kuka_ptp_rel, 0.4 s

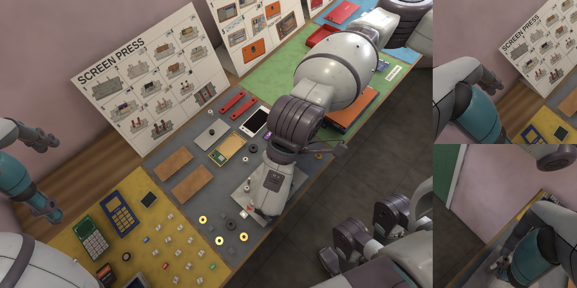R joints 123 -12 -88 103 95 -57 -13, 324 417 57, -1 0 -100, -58 81 0, 3, tips 21 40 153, 24 73 155, 9 55 79. L joints 41 76 52 91 78 -109 -10, 490 770 326, 0 0 -100, -100 0 0, 119, tips 21 14 152, 30 -130 154, 6 -130 154. Torso joints 275. Camera 238 543 648, 47 -12 -88, -43 -90 -10

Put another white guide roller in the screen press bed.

R: PTP_REL {A1 -0.99, A2 0.54, A3 -0.67, A4 0.54, A5 -1.14, A6 0.97, A7 -0.27}
R: GRIP(0.0)
